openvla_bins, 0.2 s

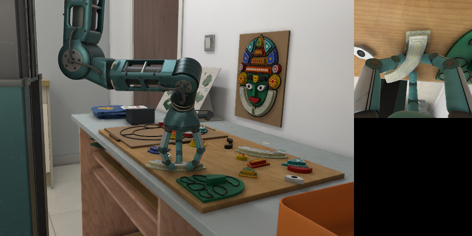R 9 118 831, -3 98 19, 8 19 -98, 36, tips 0 -27 152, 23 13 151, -23 13 151. Base. Camera 302, 3 -98 -18

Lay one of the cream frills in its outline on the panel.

128 125 127 128 128 128 37 128 128 128 128 128 128 128 128 128 128 128 128
